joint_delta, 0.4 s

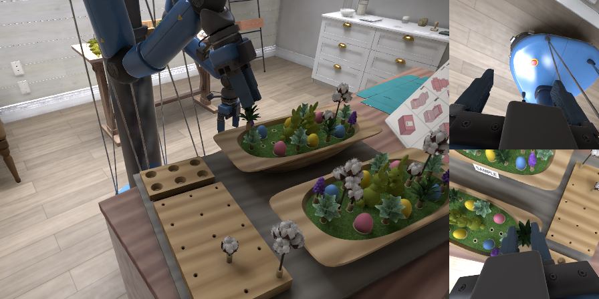R joints -8 5 127 -2 -102 3, 518 -167 1056, 50 3 -86, 6 -100 1, 23. L joints 2 -29 92 0 -62 -2, 198 220 682, 0 0 -100, 0 -100 0, 94. Torso joints 755. Base. Camera 826 -700 1339, -47 68 -57, 81 59 2

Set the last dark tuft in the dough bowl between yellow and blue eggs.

R337527470416488629498 B500500500
